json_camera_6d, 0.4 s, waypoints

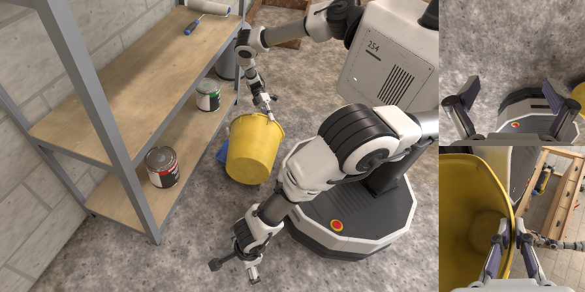R 248 -131 1333, 32 89 -33, 40 -44 -81, 9. L 71 343 792, 0 65 76, -39 -70 60, 96. Camera 1261, 0 -65 -76
{"right": {"position": [0.248, -0.131, 1.333], "rotation": [0.861, -0.126, 0.493, 0.397, -0.439, -0.806], "gripper": 0.009}, "left": {"position": [0.071, 0.343, 0.792], "rotation": [-0.923, 0.291, -0.252, -0.385, -0.704, 0.597], "gripper": 0.096}}

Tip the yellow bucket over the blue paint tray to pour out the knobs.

{"right": {"position": [0.249, -0.130, 1.332], "rotation": [0.854, -0.097, 0.511, 0.422, -0.446, -0.789], "gripper": 0.000}, "left": {"position": [0.071, 0.343, 0.793], "rotation": [-0.923, 0.291, -0.252, -0.385, -0.704, 0.597], "gripper": 0.096}}
